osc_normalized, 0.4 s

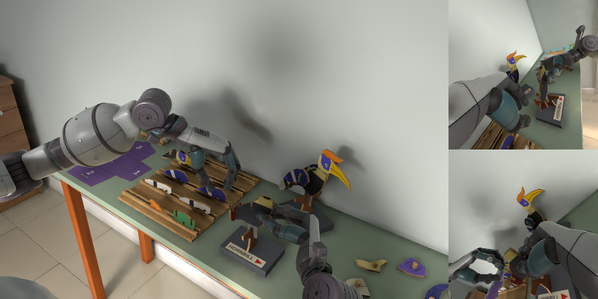R 696 -130 139, 7 99 -7, 100 -8 -5, 1, tips 22 44 153, 34 64 155, 9 67 154. L 705 24 157, 3 -23 -97, -66 72 -19, 21, tips 22 -37 153, 33 -78 154, 9 -79 155. Base. Camera 115 -422 697, 70 51 -51, 59 -80 1

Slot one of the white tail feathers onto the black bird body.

[0.000, 0.000, 0.000, 0.000, 0.000, 0.000, 1.00, 0.000, 0.000, 0.000, 0.000, 0.000, 0.000, 0.000, 0.000, 0.000, 0.029, 0.113, -0.089, 0.021, 0.082, 0.442, 0.65, 0.000, 0.000, 0.000, 0.000, 0.000, 0.000, 0.000, 0.000, 0.000, 0.000, 0.000, 0.000]
